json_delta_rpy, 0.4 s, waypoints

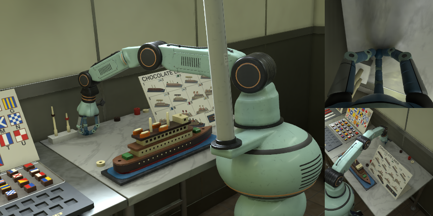R 698 258 839, 20 8 -98, -95 26 -17, 16, tips 0 -17 146, 14 8 146, -14 7 146. Base. Camera -777 988 1430, 75 -59 -30, -63 -77 -6

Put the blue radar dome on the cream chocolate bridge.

{"arm": {"position": {"x": -17.9, "y": -6.8, "z": 66.7}, "rotation": {"roll": 1.2, "pitch": 1.5, "yaw": -8.9}, "grip": 0.01, "thumb": {"thumb_x": 0.0, "thumb_y": 8.2, "thumb_z": -3.6}, "index": {"index_x": -12.1, "index_y": -6.6, "index_z": -6.5}, "middle": {"middle_x": 12.3, "middle_y": -7.2, "middle_z": -6.5}}, "base": {"forward": 0.0, "left": -0.2, "turn_left": 0.0}}
